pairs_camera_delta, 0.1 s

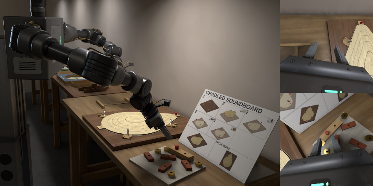R 125 186 1219, 58 78 25, 7 26 -96, 32. L -44 -36 1846, 57 76 32, 20 26 -95, 56. Base. Camera 593, 4 -97 -26

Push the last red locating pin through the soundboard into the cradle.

R: position x=+18 y=+15 z=+3 rotation rx=+0.2 ry=+0.1 rz=-0.4 | L: position x=+0 y=+0 z=+0 | base forward=+0 left=+0 turn_left=+0.0
